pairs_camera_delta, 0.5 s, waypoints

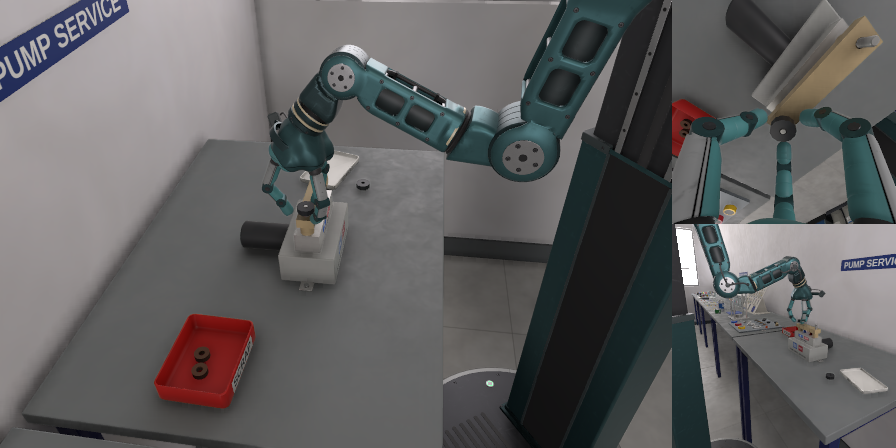R -49 -29 905, 3 78 62, 100 -4 -1, 42, tips 0 -30 152, 25 14 152, -25 14 152. Base. Camera 687, -3 -78 -62

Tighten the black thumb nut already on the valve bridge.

position x=+16 y=-13 z=+7 rotation rx=-0.1 ry=-3.6 rz=-2.8 grip=+1 thumb thumb_x=+0 thumb_y=-1 thumb_z=+0 index index_x=+1 index_y=+1 index_z=+0 middle middle_x=+0 middle_y=+0 middle_z=+0 | base forward=+0 left=+0 turn_left=+0.0
